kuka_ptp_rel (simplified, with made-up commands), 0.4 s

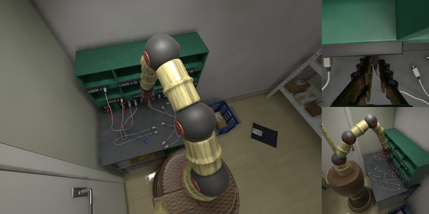R joints -12 42 16 102 -19 9 31, 632 119 888, 22 0 -98, 0 -100 0, 12. Torso joints 350. Base. Camera 46 176 1825, 48 -13 -87, -26 -97 0

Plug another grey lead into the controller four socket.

PTP_REL {A1 -0.02, A2 0.13, A3 -0.05, A4 -0.17, A5 0.04, A6 0.24, A7 0.04}
GRIP(25.1)
SET_base({forward -0.3, left 0.0, turn_left 0.00})
